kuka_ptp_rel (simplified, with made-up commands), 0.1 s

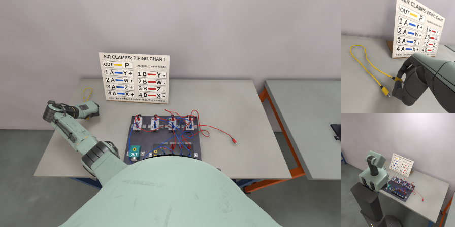R joints -52 42 49 -39 -83 103, 617 479 39, 18 18 -97, 72 -70 0, 1, tips 22 41 128, 25 67 130, 8 54 76, -13 51 67. Torso joints 703. Base. Head 0 56. Camera 101 1 811, 56 0 -83, 0 -100 0

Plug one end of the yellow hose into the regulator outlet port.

PTP_REL {A1 0.12, A2 0.00, A3 2.36, A4 0.42, A5 -1.74, A6 -2.74}
GRIP(0.0)
